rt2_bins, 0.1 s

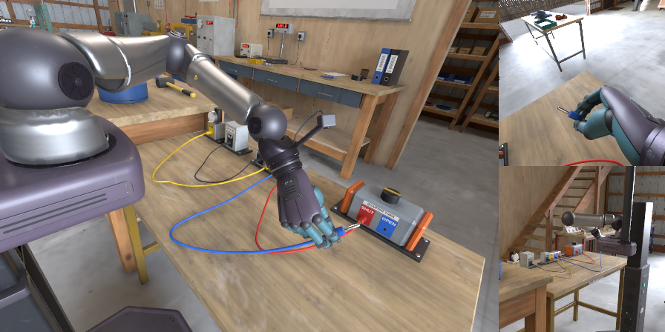R 381 -322 147, 49 -45 -74, -78 -61 -15, 8, tips 15 34 124, 24 58 126, 7 56 126, -10 43 55, -22 41 50. Base. Camera 31 -432 460, 62 60 -49, 73 -68 9

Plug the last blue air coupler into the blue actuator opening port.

0 131 127 129 128 129 135 255 128 128 128 128 128 128 128 128 128 128 128 128 128 128 128 128 128 128
